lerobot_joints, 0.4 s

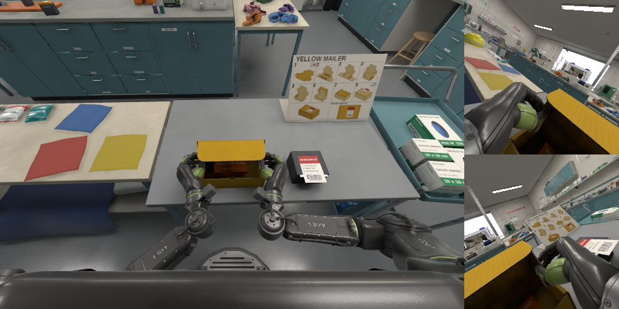R joints 29 36 -86 119 -54 -94 159, 433 -106 935, 86 39 -32, 49 -82 30, 0, tips 17 43 122, 21 61 126, 4 56 124, -12 50 120, -27 56 110. L joints -5 19 -47 118 -72 -69 143, 434 106 941, 90 -31 -30, -39 -88 -27, 0, tips 15 -45 122, 18 -61 125, 4 -58 124, -12 -52 119, -27 -56 109. Torso joints 471. Base. Head 0 54. Camera 94 -1 1430, 59 0 -81, 0 -100 0
{"right_j1.pos": 28.9, "right_j2.pos": 36.0, "right_j3.pos": -86.5, "right_j4.pos": 119.0, "right_j5.pos": -54.0, "right_j6.pos": -94.1, "right_j7.pos": 159.1, "right_grip.pos": 0, "right_thumb_x.pos": 16.7, "right_thumb_y.pos": 43.5, "right_thumb_z.pos": 122.0, "right_index_x.pos": 20.5, "right_index_y.pos": 61.3, "right_index_z.pos": 125.8, "right_middle_x.pos": 4.4, "right_middle_y.pos": 55.7, "right_middle_z.pos": 123.6, "right_ring_x.pos": -12.4, "right_ring_y.pos": 50.5, "right_ring_z.pos": 119.8, "right_little_x.pos": -27.1, "right_little_y.pos": 56.4, "right_little_z.pos": 109.6, "left_j1.pos": -4.5, "left_j2.pos": 18.5, "left_j3.pos": -47.5, "left_j4.pos": 117.7, "left_j5.pos": -71.8, "left_j6.pos": -69.0, "left_j7.pos": 143.4, "left_grip.pos": 0, "left_thumb_x.pos": 15.5, "left_thumb_y.pos": -45.4, "left_thumb_z.pos": 121.7, "left_index_x.pos": 17.5, "left_index_y.pos": -61.3, "left_index_z.pos": 125.0, "left_middle_x.pos": 4.0, "left_middle_y.pos": -57.8, "left_middle_z.pos": 124.5, "left_ring_x.pos": -12.2, "left_ring_y.pos": -51.9, "left_ring_z.pos": 119.4, "left_little_x.pos": -27.3, "left_little_y.pos": -56.1, "left_little_z.pos": 109.3, "t1.pos": 470.9, "forward.pos": 0.0, "left.pos": 0.0, "turn_left.pos": 0.0, "pan.pos": -0.1, "tilt.pos": 54.1}

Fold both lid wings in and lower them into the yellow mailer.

{"right_j1.pos": 26.5, "right_j2.pos": 35.0, "right_j3.pos": -87.1, "right_j4.pos": 115.4, "right_j5.pos": -60.3, "right_j6.pos": -92.7, "right_j7.pos": 162.0, "right_grip.pos": 0, "right_thumb_x.pos": 10.4, "right_thumb_y.pos": 65.7, "right_thumb_z.pos": 109.9, "right_index_x.pos": 19.5, "right_index_y.pos": 37.4, "right_index_z.pos": 115.7, "right_middle_x.pos": 4.8, "right_middle_y.pos": 50.8, "right_middle_z.pos": 121.6, "right_ring_x.pos": -12.4, "right_ring_y.pos": 51.1, "right_ring_z.pos": 119.9, "right_little_x.pos": -27.2, "right_little_y.pos": 56.4, "right_little_z.pos": 109.6, "left_j1.pos": -5.2, "left_j2.pos": 20.4, "left_j3.pos": -49.1, "left_j4.pos": 114.1, "left_j5.pos": -78.0, "left_j6.pos": -67.0, "left_j7.pos": 150.5, "left_grip.pos": 0, "left_thumb_x.pos": 12.1, "left_thumb_y.pos": -69.1, "left_thumb_z.pos": 107.9, "left_index_x.pos": 19.6, "left_index_y.pos": -38.5, "left_index_z.pos": 115.1, "left_middle_x.pos": 4.9, "left_middle_y.pos": -51.2, "left_middle_z.pos": 121.8, "left_ring_x.pos": -12.2, "left_ring_y.pos": -51.7, "left_ring_z.pos": 119.4, "left_little_x.pos": -27.1, "left_little_y.pos": -56.6, "left_little_z.pos": 109.3, "t1.pos": 470.6, "forward.pos": 0.1, "left.pos": -0.1, "turn_left.pos": 0.0, "pan.pos": -0.1, "tilt.pos": 54.1}
